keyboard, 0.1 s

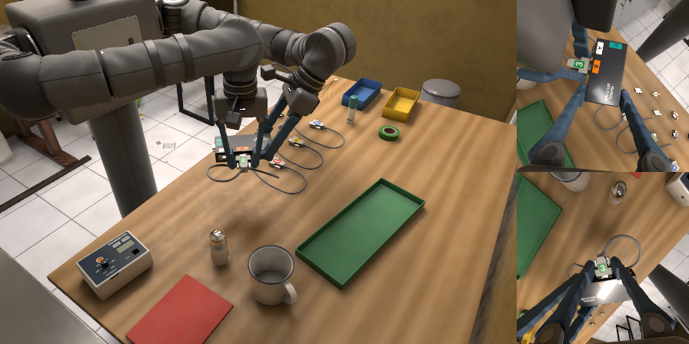R -34 495 632, 0 100 0, -100 0 -7, 32. L 15 495 694, -50 86 -7, -12 0 99, 64. Camera 657, 0 64 77, 100 0 0

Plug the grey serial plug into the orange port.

R> s1 x32 L> w2 e1 x10
